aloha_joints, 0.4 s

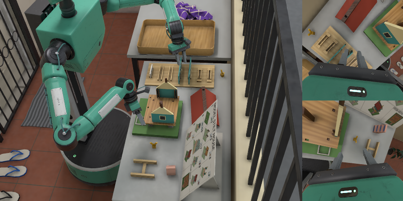R joints 56 55 -67 129 -132 97 28, 501 -256 171, 35 -14 -93, 57 -75 33, 66. L joints 75 47 -79 110 -105 79 19, 586 172 207, 20 -18 -96, -68 -73 0, 28. Torso joints 660. Base. Camera 1069 -1310 1595, -29 61 -74, 94 34 -8
[1.309, 0.815, -1.376, 1.920, -1.833, 1.371, 0.336, 0.26, 0.969, 0.953, -1.178, 2.255, -2.295, 1.692, 0.486, 0.60, 0.660, 0.000, 0.000, 0.000]

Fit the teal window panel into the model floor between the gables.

[1.251, 0.927, -1.356, 1.858, -1.726, 1.248, -0.153, 0.26, 0.943, 0.979, -1.105, 2.184, -2.251, 1.719, 0.696, 0.60, 0.660, 0.000, 0.000, 0.000]
